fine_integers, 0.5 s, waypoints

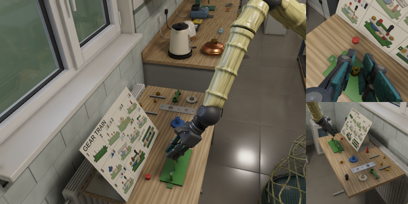R 848 169 127, 59 8 -80, 12 -99 -1, 17. Camera 874 882 924, 5 -80 -60, -100 -1 -6
84829,16949,12695,-29381,-1751,-9681,1728

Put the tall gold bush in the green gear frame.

84797,16968,11981,-29380,-1764,-9690,853
